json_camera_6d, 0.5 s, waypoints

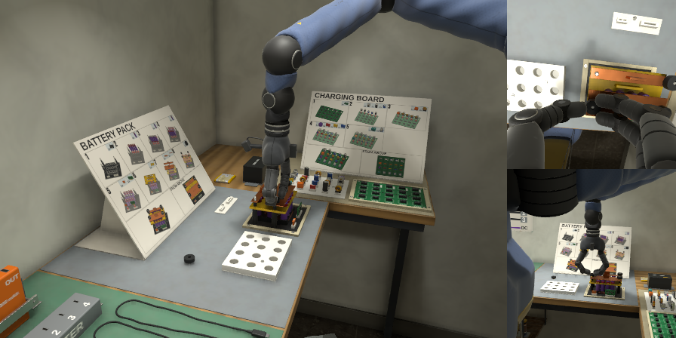R 54 78 1024, -1 92 38, 26 -37 89, 12, tips 0 -19 158, 15 15 161, -15 18 160. Base. Camera 1320, 1 -94 -35
{"arm": {"position": [0.054, 0.078, 1.024], "rotation": [-0.966, -0.108, 0.234, 0.258, -0.365, 0.895], "gripper": 0.012, "thumb": [0.000, -0.019, 0.158], "index": [0.015, 0.015, 0.161], "middle": [-0.015, 0.018, 0.160]}, "base": [0.000, 0.000, 0.000]}

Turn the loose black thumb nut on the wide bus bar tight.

{"arm": {"position": [0.053, 0.079, 1.024], "rotation": [-0.363, -0.359, 0.860, 0.932, -0.130, 0.339], "gripper": 0.000, "thumb": [0.000, -0.015, 0.156], "index": [0.015, 0.012, 0.158], "middle": [-0.015, 0.012, 0.158]}, "base": [0.000, 0.000, 0.000]}
